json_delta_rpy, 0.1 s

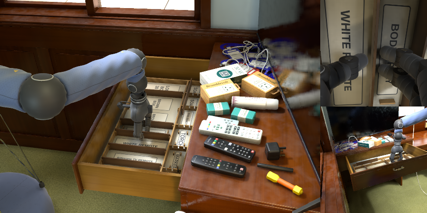R 793 -171 723, -1 11 -99, 32 94 10, 16, tips 0 -20 176, 15 18 178, -15 18 178. Base. Camera 808 -1457 1823, 4 79 -61, 99 -10 -7

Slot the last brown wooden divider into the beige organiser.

{"arm": {"position": {"x": 0.0, "y": -0.1, "z": 7.7}, "grip": 0.11}}
